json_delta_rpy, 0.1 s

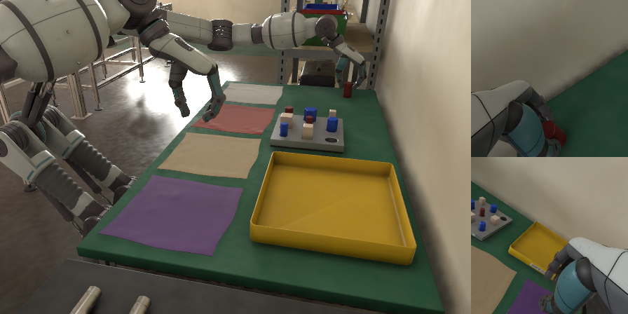R 578 -299 1012, 0 1 -100, 100 0 0, 33, tips 21 32 153, 30 84 154, 6 85 155. L 956 517 854, 0 -1 -100, -100 0 0, 29, tips 22 -30 153, 30 -80 154, 6 -78 154. Base. Camera 840 -1034 1303, -20 86 -47, 97 23 0

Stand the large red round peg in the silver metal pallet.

{"left": {"position": {"x": 0.0, "y": 0.0, "z": 7.0}, "grip": 0.12}}
